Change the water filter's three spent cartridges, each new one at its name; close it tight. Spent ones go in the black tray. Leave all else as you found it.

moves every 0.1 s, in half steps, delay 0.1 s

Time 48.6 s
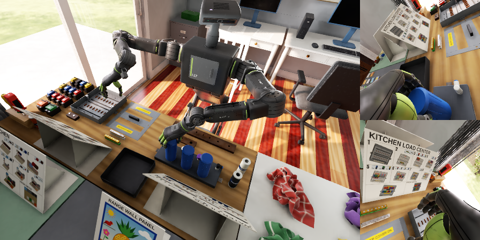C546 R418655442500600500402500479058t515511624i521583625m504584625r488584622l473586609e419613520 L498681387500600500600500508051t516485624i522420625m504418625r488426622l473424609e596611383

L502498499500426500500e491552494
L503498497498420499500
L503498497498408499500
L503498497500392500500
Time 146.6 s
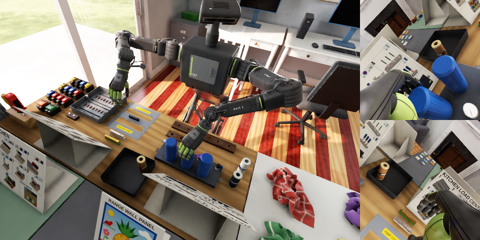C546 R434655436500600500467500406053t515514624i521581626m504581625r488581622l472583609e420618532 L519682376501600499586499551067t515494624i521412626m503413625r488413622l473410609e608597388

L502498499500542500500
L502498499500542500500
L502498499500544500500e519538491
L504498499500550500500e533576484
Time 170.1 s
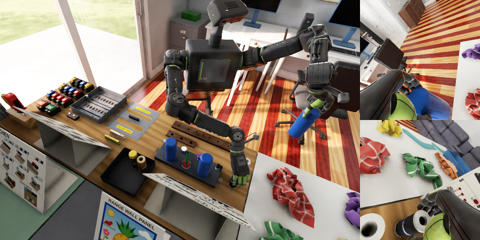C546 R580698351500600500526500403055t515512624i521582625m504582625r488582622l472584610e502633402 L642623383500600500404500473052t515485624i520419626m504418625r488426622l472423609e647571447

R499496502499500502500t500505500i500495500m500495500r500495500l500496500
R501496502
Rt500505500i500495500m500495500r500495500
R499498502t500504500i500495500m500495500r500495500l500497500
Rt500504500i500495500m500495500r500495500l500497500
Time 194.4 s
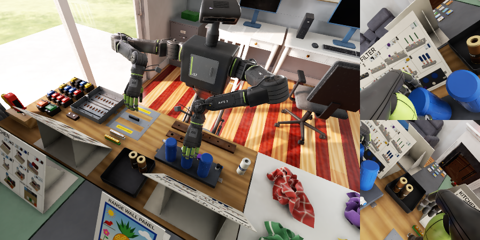C546 R455655425500600500479500402052t515513624i521580626m504581625r488581622l472583609e418615513 L518681376500600501541499591052t515486624i521421626m504419625r487426621l472423609e596597387

L505498497498584501500m501513497r500504500
L503498497499560502500
L503498497500548500500r500502500e499474510
L503498497500544500500r500497500
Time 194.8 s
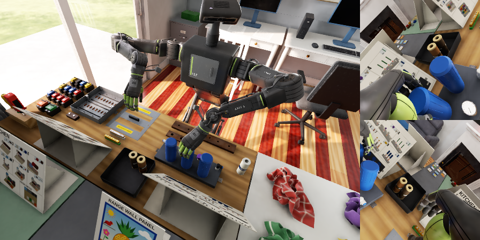C546 R455655425500600500479500402052t515513624i521580626m504581625r488581622l472583609e418615513 L519681376500600500587499549051t516486624i521420626m504419625r487427622l472423609e607595388

L503498497498542501500e509508498
L501498496498542501500i498521496r501500500e530550487
L501498496500546500500r501505499e536576483
L503498495500552500500
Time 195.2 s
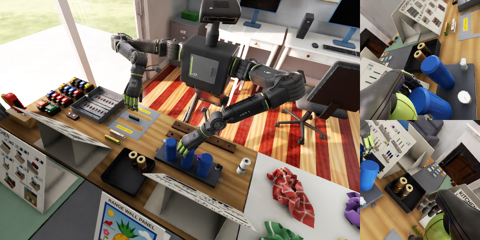C546 R455655425500600500479500402052t515513624i521580626m504581625r488581622l472583609e418615513 L519681376501600500598500519051t517486624i521420626m504419625r487425622l472423609e609596388

L503498495499554502500r500502500
L503498497499554502500t499461488i499522496r499500500
L503498497500566500500
L503498497500584500500
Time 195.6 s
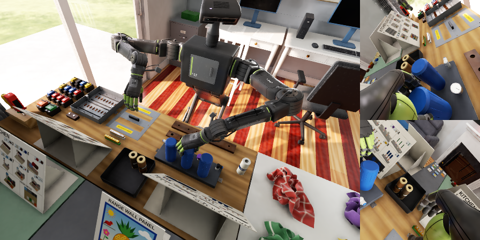C546 R455655425500600500479500402052t515513624i521580626m504581625r488581622l472583609e418615513 L519681376500600500598500480051t518485624i521419626m504418625r488427622l472423609e613611385

L505496497500598500500e431538486
L503496497499610502500
L502496499499616502500t499462488i499523496m501515497r501503500e389514498
L502494499498618499500
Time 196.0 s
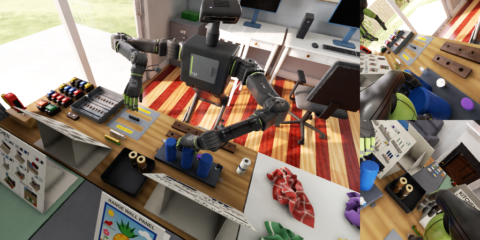C546 R455655425499600500479500402052t515513624i521580626m504581625r488581622l472583609e418614513 L520682375500600500561500421051t516484624i521419626m504417625r487426621l472423609e599620383

L502492501498620499500
L500490500500620500500e389498522
L499488502501604498500r501502499e409490524
L501488504499560498500e452490516
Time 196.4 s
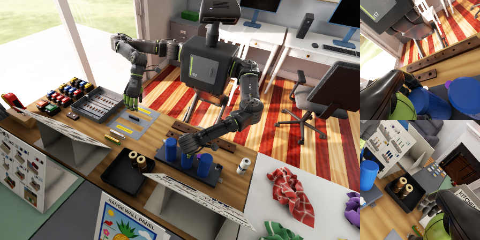C546 R454655425500600500479500402052t515513624i521580626m504581625r488581622l472583609e418615513 L520682374499600500477500403051t514485624i521419626m504417626r487426622l472423609e575621385

Le486494507
Lt501462488r501504499
hold
L503490505t500474494i499514498m501510498r500502500
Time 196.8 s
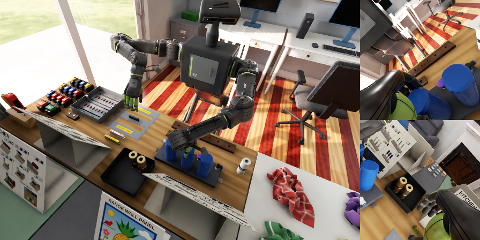C546 R454655425500600500479500402052t515513624i521580626m504581625r488581622l472583609e418615514 L520681374500600500453500412051t514485624i521420626m504418626r487426621l472423609e570621386

L503494505500498500500t500494500i500503500m500502500r500501500
L503496505499496502500t500501500i500498500m500498500r500498500l500498500
L503496503501496502500t500503500i500496500m500496500r500496500l500496500
L504496501502496501500t500506499i500493500m500493500r500490500l500491500
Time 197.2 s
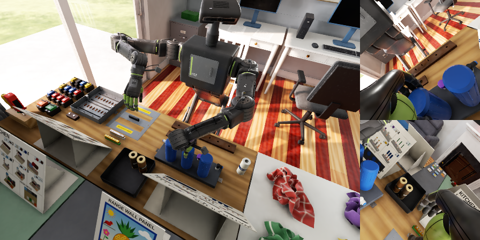C546 R455655425500600500479500402052t515513624i521580626m504581625r488581622l472583609e418615514 L520681375500600499455499411056t514489624i522419626m504417626r487425621l472422609e570621386

L504498501500496500500t500509500i500491500m500493500r500488500l501493500
L501498502500482500500t501507500i500497500m500498500l501495500
L504498501500440500500t501502500r500495500e545502487
L506500502499400502500t500498500l500499500
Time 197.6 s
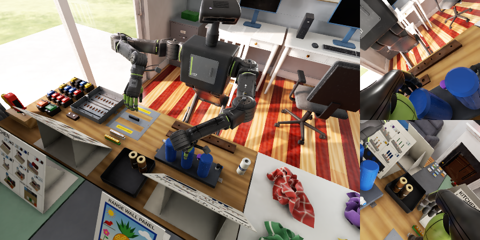C546 R454655425500600500479500402052t515513624i521580626m504581625r488581622l472583609e418615514 L519681375500600500466500406071t515497624i522411626m504411626r487413622l473413609e571621386

Re501500498 L506498502499384502500l500498500e606498481
L503498503502382501500i500500499
Re500498500 L501496504501384502500l499498500e612486499
L501496504499386502500t500499500
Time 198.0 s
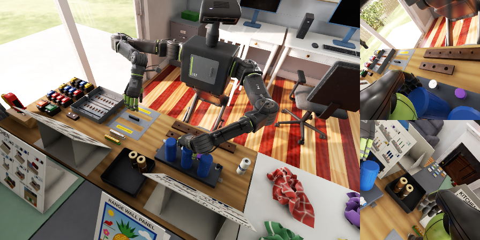C546 R455655425500600500479500402052t515513624i521580626m504581625r488581622l472583609e418615513 L520682375501600500549499413067t515494624i521413626m504412626r487412622l473411609e592621383

L499496504499394502500
L499496504501404502500l500499500e565464513
L499496502501420504500
L499496502499438502500e516450510
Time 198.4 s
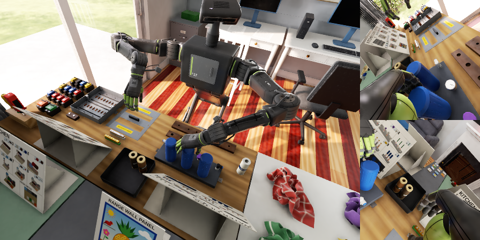C546 R455655425500600500479500402052t515513624i521580626m504581625r488581622l472583609e418614514 L520681376501600500596499471067t515494624i522412625m504412626r487412622l472411609e611615385

L497498503500448500500
L498498501499452502500e485436510
L499498502499452502500
L501496502500454500500e479450511
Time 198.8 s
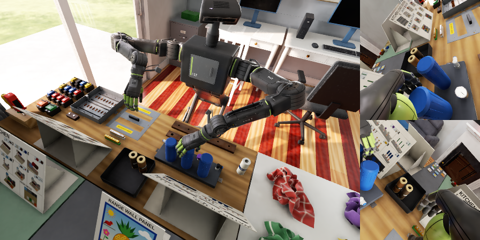C546 R455655425500600500479500402052t515513624i521580626m504581625r488581622l472583609e418614513 L519681375500600499599500510067t515494624i522412625m504412626r487412622l472410609e612602387

L501498504502454501500e495490503
L501500502502454501500e503520495
L501498498500454500500e507538489
L501498498500454500500e503546488
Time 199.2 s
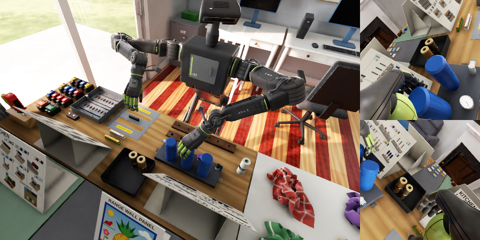C546 R455655425500600500479500402052t515513624i521580626m504581625r488581622l472583609e418614513 L519681376500600500590500543067t515494624i522412625m504412626r487412622l472410609e610598388

L501498498500436500500e491554485
L500498500500412500500
L498498499500396500500
L498498499500388500500
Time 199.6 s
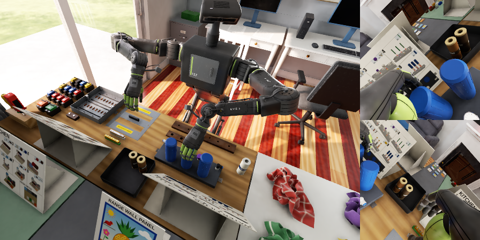C546 R455655425499600500479500402052t515513624i521580626m504581625r488581622l472583609e418614513 L519681375500600501554500584067t515494624i522412625m504412626r487412622l472410609e607608385

L498498499500384500500e391506498
L500500500501384498500e386498507
L502500501501384498500
L502498501501384498500e407510517
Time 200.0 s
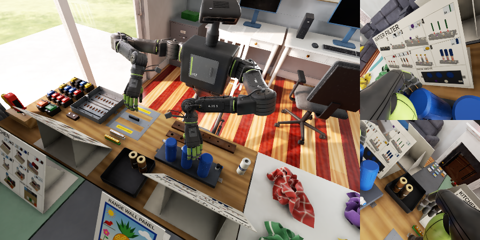C546 R454655425500600500479500402052t515513624i521580626m504581625r488581622l472583609e418614513 L518681374499600500470500595067t515494624i522412625m504412626r487412622l472410609e586609384

L504500501502384499500e408486526
L504498501502384499500e423490525
L502494501500410500500
L504498501500458500500
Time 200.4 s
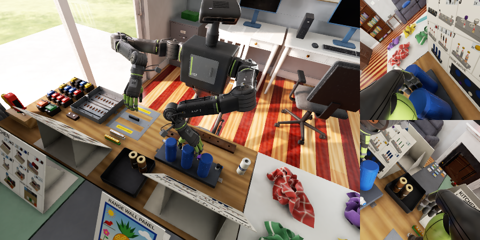C546 R454655425500600500479500402052t515513624i521580626m504581625r488581622l472583609e418614513 L519681374500600500408500540067t515494624i522412625m504412626r487412622l472410609e568609388

L504498499500490500500
hold
L501498502
Lt500494500i499506500m500505499r500505500l500505500
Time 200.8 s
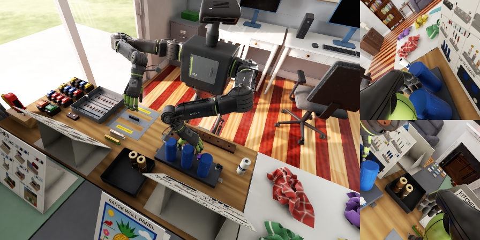C546 R455655425499600500479500402052t515513624i521580626m504581625r488581622l472583609e418614513 L519681374500600500405500530067t515494624i522412625m504412626r487412622l472410609e566610389

hold
Lt500494500i500506500m500505500r500505500l500504500
Lt500496500i500504500m500505500r500504500l500503500
Lt501492500i500504500m500501500r500505500l500505500
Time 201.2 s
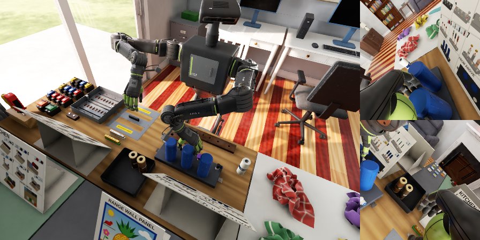C546 R454655425500600500479500402052t515513624i521580626m504581625r488581622l472583609e418614514 L519681374500600500405500530056t515489624i521418625m504417625r487417622l472415609e566610389

Lt501480497i500510499m500504499
Lt502470494i500514498m500506499
Lt501474495
L504498501500526500500t501477496m501507499r500503500l500503500
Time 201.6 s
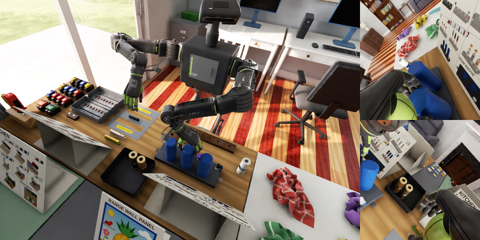C546 R454655425500600500479500402052t515513624i521580626m504581625r488581622l472583609e418614514 L518681374500600500405500530052t515486624i521419625m504418625r487422622l472420609e566611389

L502500501500574500500t501482497i499511499
L502500501500606500500t500486499i499509500m501504500l500502500e548466490
L501500502500616500500t500489499i500507500
L503500503500618500500t500491499i500506500m500503500e573470488
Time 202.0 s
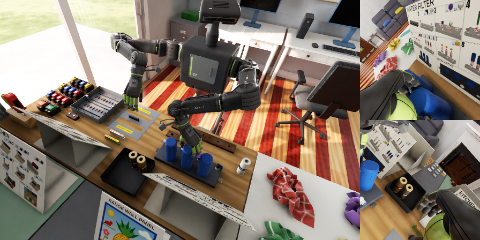C546 R455655425500600500479499402052t515513624i521580626m504581625r488581622l472583609e418614513 L518681375500600500437500578053t515487624i521420625m504419625r487424622l472423609e572606387

L503502503500616500500t500491499
L503502503499616502500t500492500i500505500m500502500e595488492
L503500503501618502500
L505500503502614501500e601498502
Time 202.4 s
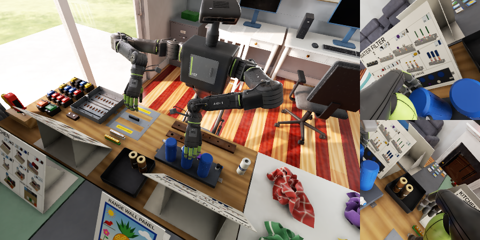C546 R455655425500600500479500402052t515513624i521580626m504581625r488581622l472583609e418614513 L518682375500600500521500598054t516488624i521420626m504419625r487425622l472423609e590601385

L505502503500606500500t499490499
L505502503499594502500e560492509
L504502501501574502500e528478512
L504500501501554502500t499492499i499507499m500504499
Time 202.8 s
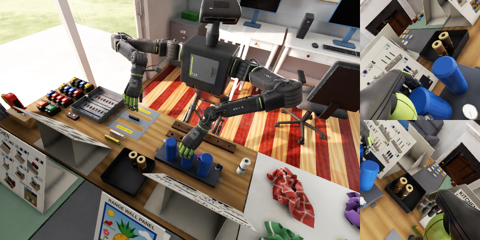C546 R455655425500600500479500402052t515513624i521580626m504581625r488581622l472583609e418614514 L519682376501600500583500556053t515486624i521419626m504418626r487425622l472423609e608600387

L504500501502546501500
L502500499500544500500
L502500499500544500500t500491499e514528493
L504500499500548500500e528566487
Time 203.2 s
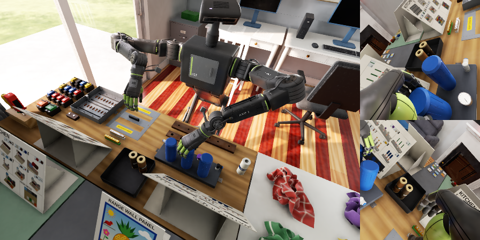C546 R454655425500600500479500402052t515513624i521580626m504581625r488581622l472583609e418614514 L519682376501600500597499524053t515487624i521419625m504418625r487425622l472423609e609596388

L504500499500552500500t500490499
L504500499499554502500
L504500499499556502500
L504500499500568500500
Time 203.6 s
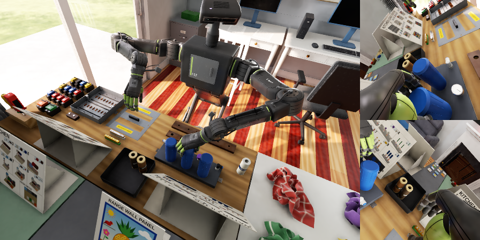C546 R455655425500600500479500402052t515513624i521580626m504581625r488581622l472583609e418614514 L519682376500600501599500485053t515487624i521419625m504418625r487425622l472423609e613610386

L504500499498584499500
L504500499498598499500e433534488
L504500499500608500500
L502500499500616500500e389518496
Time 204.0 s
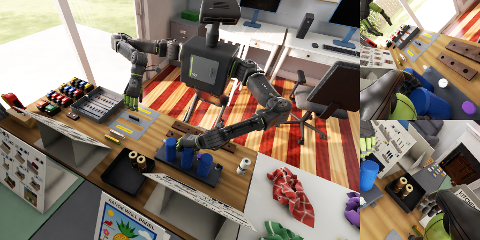C546 R455655425499600500479500402052t515513624i521580626m504581625r488581622l472583609e418614514 L520682376500600500569500428053t515486624i521419625m504418625r487425622l472423609e605619383

L502500499500618500500
L502500499498618499500e380502514
L502502501498618499500
L502500501498604499500
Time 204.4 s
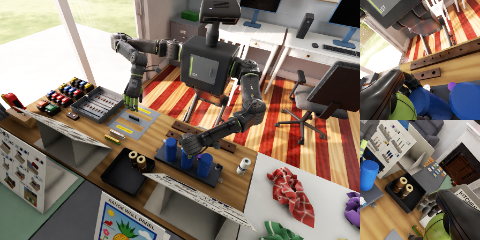C546 R454655425500600500479500402052t515513624i521580626m504581625r488581622l472583609e418614513 L520682375499600501488501401053t515487624i521419625m504418625r487425622l472423609e581622384

L502500501498560499500
L502500501499520498500
Lt497489499m501502500
hold
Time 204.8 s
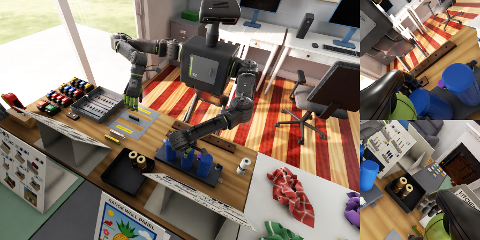C546 R455655425500600500479500402052t515513624i521580626m504581625r488581622l472583609e418614514 L520682375500600502452501412053t516488624i521420625m504419625r487425622l472423609e570623387

L503500503498500499500t499493500i500504500m500501500
L501500502496498499500t501498500i500501500m500501500e500492500
L502500501496496499500t501501500i500498500m499499500r500498500l500498500
L502500501496496499500t501503500i500496500m500496500r500496500l500496500
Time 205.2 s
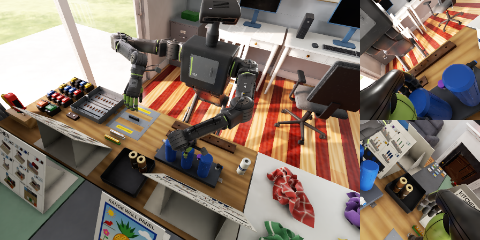C546 R455655425500600500479500402052t515513624i521580626m504581625r488581622l472583609e418614514 L520682375500600500453500412055t515489624i521420625m504419625r487425622l472423609e570622387

L504500501498482501500t501506500i500493500m500494500r500491500l500491500
L504500501499440502500t500506500r500489500l500489500
L504500501499400502500t500503500e582504480
L506498502499384502500i500499500
